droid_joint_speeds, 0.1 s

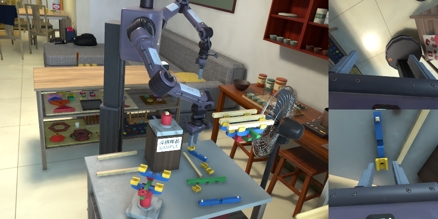R joints 41 45 -73 87 -66 -30 -23, 405 -218 69, -2 1 -100, -59 -81 0, 38. L joints -46 120 25 118 -59 7 138, 398 332 290, 0 0 -100, 0 -100 0, 110. Torso joints 900. Base. Camera 357 -1580 854, -8 91 -41, 99 14 10

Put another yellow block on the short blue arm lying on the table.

[0.09, 0.29, 0.09, -0.20, 0.03, 0.30, -0.41, 0.60, 0.00, 0.00, 0.00, 0.00, 0.00, 0.00, 0.00, 0.00, 0.000, 0.000, 0.000, 0.00]
